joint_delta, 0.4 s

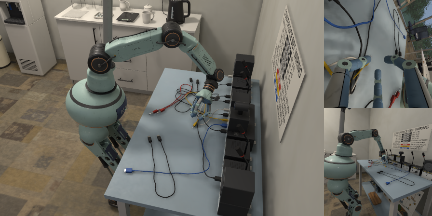R joints -19 59 75 136 -83 30, 484 0 60, -25 -78 -57, -91 -1 42, 35, tips 0 -27 146, 22 12 146, -21 12 146. Torso joints 286. Base. Camera 596 -1158 1027, -20 76 -62, 97 25 0

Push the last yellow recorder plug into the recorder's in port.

R501528512474540520488t500507500i496498501m504498501 B500500500
